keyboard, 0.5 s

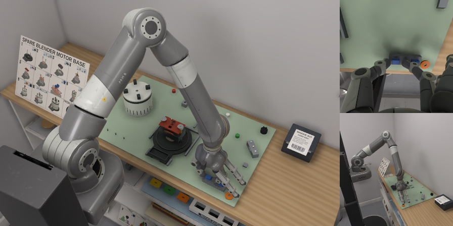R 124 1147 744, 0 100 -1, 85 -1 -53, 28, tips 0 -27 176, 30 124 157, 0 25 178, -30 125 157. Base. Camera 1197, -2 73 68, 100 2 0

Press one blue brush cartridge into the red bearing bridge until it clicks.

> x24 thumb 0 6 0 middle 0 -9 0
